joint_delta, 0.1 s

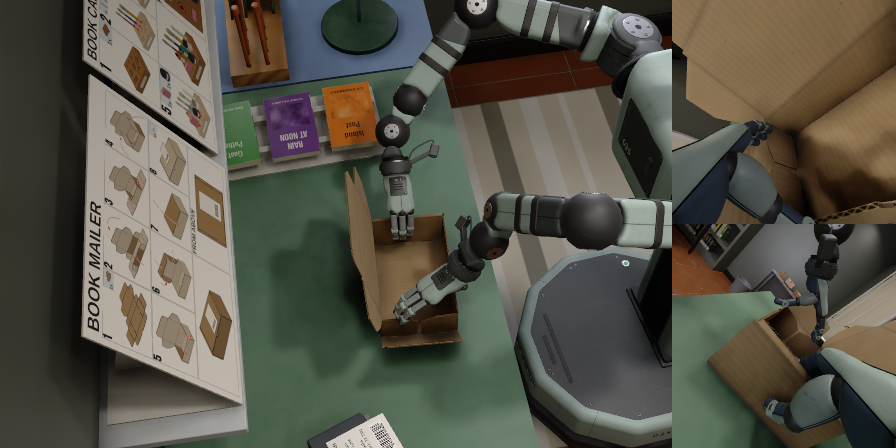R joints 103 35 42 83 -5 -33 -96, 540 -97 36, 5 28 -96, 16 95 28, 13, tips 14 29 103, 17 54 105, 4 56 104, -10 63 102. L joints 122 6 41 105 49 18 15, 542 96 62, 5 0 -100, -98 -20 -5, 81, tips 13 31 89, 18 -110 90, 3 -111 90, -10 -111 87. Torso joints 634. Base. Camera 802 930 1653, -6 -55 -83, -97 21 -7

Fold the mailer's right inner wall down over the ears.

R484508509490481489499487t500512496i500489497m500495499r500497499 L484505498484487467483500t501500500i500500500m499525509r500500500 B500500500
